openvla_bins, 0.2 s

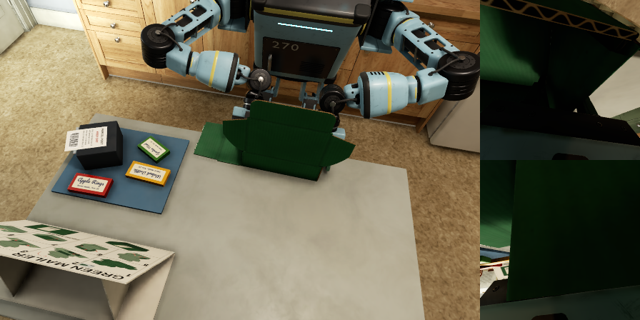R 16 -35 1000, -19 97 15, 97 20 -10, 2. L 238 14 991, -7 87 49, 97 17 -16, 52. Base. Camera 1714, 3 -59 -81

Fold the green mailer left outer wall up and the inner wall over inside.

128 128 128 128 128 128 0 132 127 126 142 139 119 121 128 128 128
